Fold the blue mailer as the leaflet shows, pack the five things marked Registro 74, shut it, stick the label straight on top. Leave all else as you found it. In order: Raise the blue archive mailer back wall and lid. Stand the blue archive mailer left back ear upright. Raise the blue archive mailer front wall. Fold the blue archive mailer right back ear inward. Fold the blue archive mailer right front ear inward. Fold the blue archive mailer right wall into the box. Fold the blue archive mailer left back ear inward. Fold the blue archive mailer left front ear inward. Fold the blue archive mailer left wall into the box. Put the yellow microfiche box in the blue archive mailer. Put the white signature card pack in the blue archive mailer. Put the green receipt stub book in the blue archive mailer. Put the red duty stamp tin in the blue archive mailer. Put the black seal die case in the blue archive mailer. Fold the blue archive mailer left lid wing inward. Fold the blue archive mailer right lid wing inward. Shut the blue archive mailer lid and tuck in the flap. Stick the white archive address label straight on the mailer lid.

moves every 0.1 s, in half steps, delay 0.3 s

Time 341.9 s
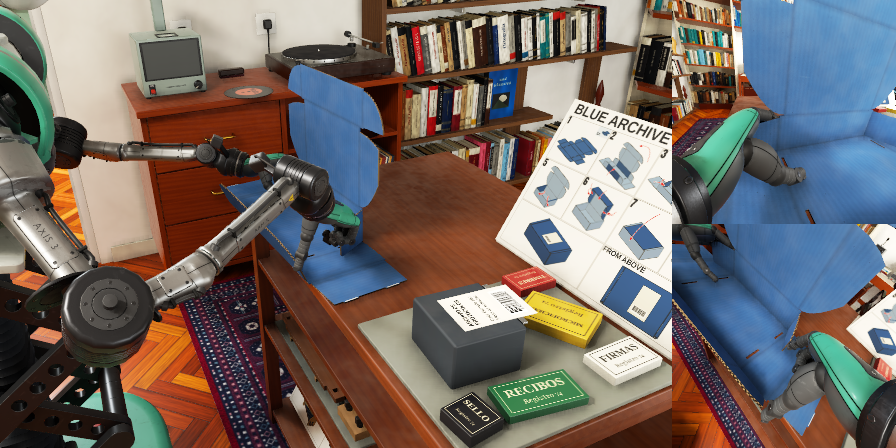C527 R490625478483598512559500581072t515488623i516606624m506544574r490540566l478539559e433594386 L476631554560560448421540454072t522493625i521404625m504408625r488412621l472410609e344605568

R495496531496472491500
R499498521499486494500t504506502
Rt504507503
Rt503506502
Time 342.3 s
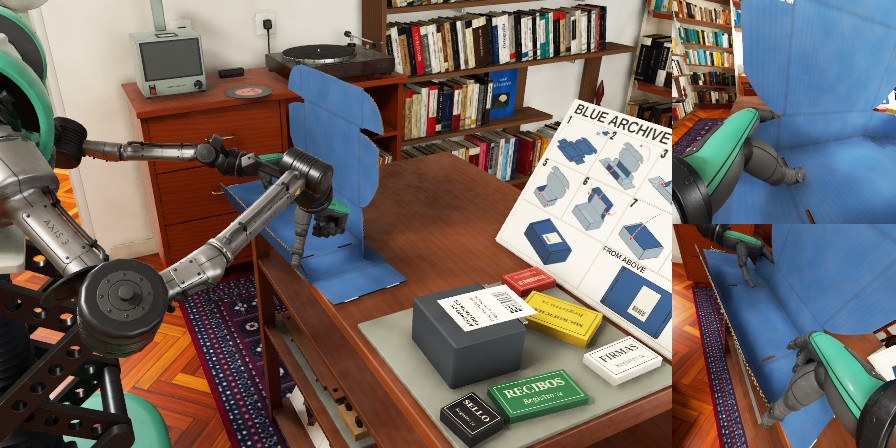C527 R486624482485599506535500594077t512483621i516606624m506544574r490540566l478539559e437594391 L476631554560560448421540454072t522493625i521404625m504408625r488412621l472410609e344605568

Rt502505502
hold
hold
Rt500504501
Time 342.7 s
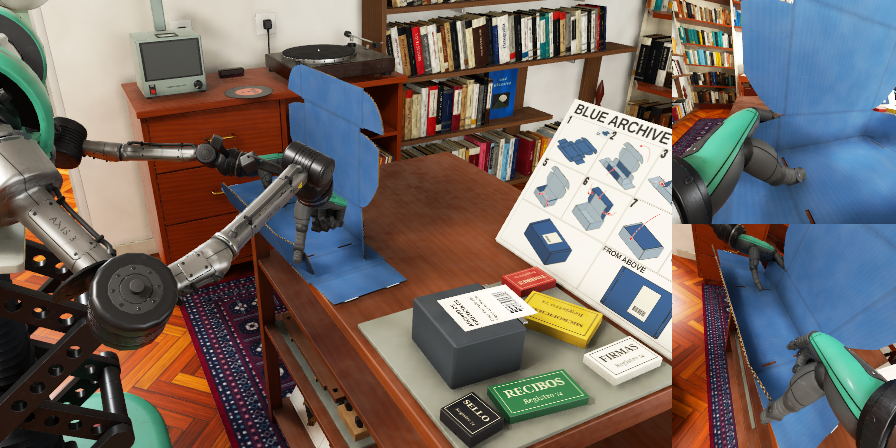C527 R485624485487599504529499596073t516487623i515606624m506544574r490540566l478539559e438594393 L476631554560560448421540454072t522493625i521404625m504408625r488412621l472410609e344605568

hold
R500502496501506502500t499503501i500498501
R500502482503520505500t499501501
R499504471502532508500t499500500i500499500
